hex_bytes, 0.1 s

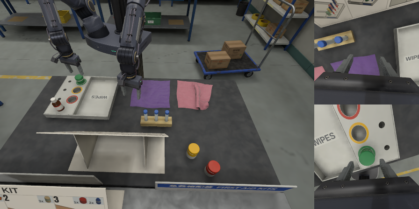R -511 627 778, 0 100 1, -96 0 29, 69. L -129 587 544, -3 100 -7, -94 0 34, 71. Base. Camera 747, 1 77 63, 100 -1 0

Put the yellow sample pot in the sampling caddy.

8008008008008008005E87A06F78027F97E67DF5A1800800800
